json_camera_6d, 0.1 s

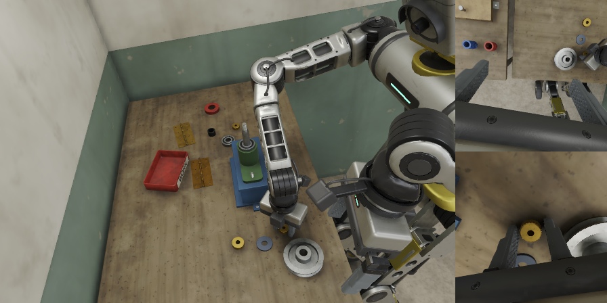R 154 210 969, 13 66 74, 84 32 -44, 35. L 167 136 511, -14 68 72, 4 -72 69, 110. Base. Camera 1648, -14 -69 -71
{"right": {"position": [0.154, 0.210, 0.969], "rotation": [0.527, -0.677, 0.514, 0.840, 0.321, -0.437], "gripper": 0.035}, "left": {"position": [0.167, 0.136, 0.511], "rotation": [-0.989, -0.130, -0.072, 0.044, -0.721, 0.692], "gripper": 0.110}, "base": [0.000, 0.000, 0.000]}

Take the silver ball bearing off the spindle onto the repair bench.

{"right": {"position": [0.153, 0.207, 0.966], "rotation": [0.526, -0.677, 0.515, 0.840, 0.319, -0.438], "gripper": 0.035}, "left": {"position": [0.167, 0.136, 0.511], "rotation": [-0.989, -0.130, -0.072, 0.044, -0.721, 0.692], "gripper": 0.110}, "base": [0.000, 0.000, 0.000]}
